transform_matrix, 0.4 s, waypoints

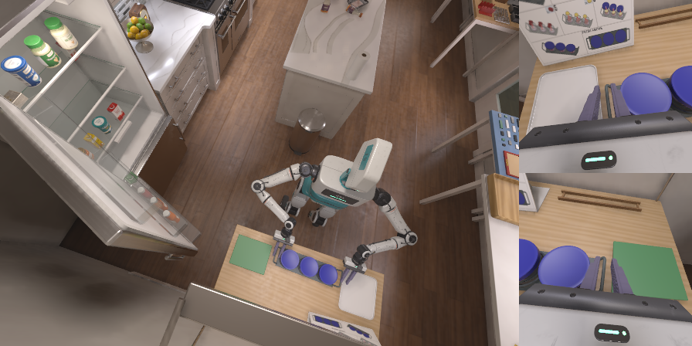R 556 -213 177, 72 0 -70, 0 -100 0, 26. L 555 250 177, 72 0 -70, 0 -100 0, 26. Base. Camera 682 -416 1704, -38 -6 -92, -34 94 8
right matrix: 0.696 0.002 0.718 0.556 0.000 -1.000 0.002 -0.213 0.718 -0.001 -0.696 0.177; gripper: 0.026
left matrix: 0.696 -0.002 0.718 0.555 -0.002 -1.000 -0.001 0.250 0.718 -0.001 -0.696 0.177; gripper: 0.026
base: 0.000 0.000 0.000

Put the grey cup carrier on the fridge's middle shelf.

right matrix: 0.696 0.002 0.718 0.556 0.000 -1.000 0.003 -0.213 0.718 -0.002 -0.696 0.115
left matrix: 0.695 -0.003 0.719 0.556 -0.002 -1.000 -0.002 0.251 0.719 0.000 -0.695 0.115
